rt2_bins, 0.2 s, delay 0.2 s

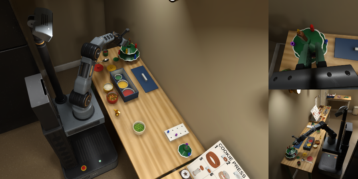R 572 386 233, 74 18 -65, 26 -96 3, 13. Base. Camera -36 -858 1397, 31 53 -79, 90 -44 6

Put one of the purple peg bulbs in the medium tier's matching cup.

0 137 152 115 128 129 129 232 128 128 128
